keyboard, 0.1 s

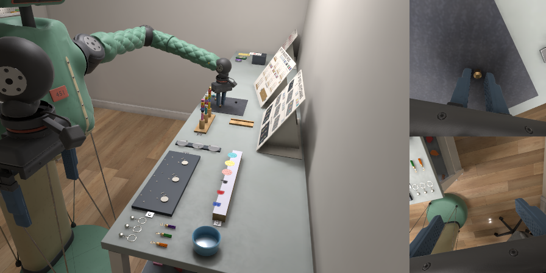R -244 334 387, 0 100 0, -23 0 -97, 110. L 116 637 1544, 0 100 0, -86 0 -51, 21. Base. Camera 1526, 2 48 87, 100 -4 0

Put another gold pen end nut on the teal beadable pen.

L> f4
